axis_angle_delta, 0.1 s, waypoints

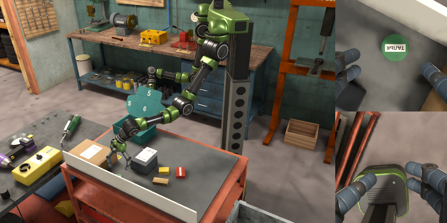R 490 -216 858, 7 10 -99, -3 -99 -10, 36, tips 0 -27 146, 12 26 146, -12 26 147. L 665 586 909, 8 33 -94, 97 -23 0, 76, tips 0 46 146, 12 -46 147, -12 -46 147. Base. Camera 402 1793 1968, -1 -86 -52, -100 4 -4

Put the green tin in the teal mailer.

right position: 0.0 0.0 0.0; rotation: -0.43 -0.89 -0.15 0.1; gripper: 3.6; thumb: 0.0 -0.1 0.0; index: 0.0 0.0 0.0; middle: 0.0 0.0 0.0
left position: 0.8 1.1 -3.4; rotation: -0.07 -0.15 0.99 0.5; gripper: 7.2; thumb: 0.0 -0.1 0.0; index: 0.0 0.1 0.0; middle: 0.0 0.1 0.0
base: 0.0 0.1 0.0
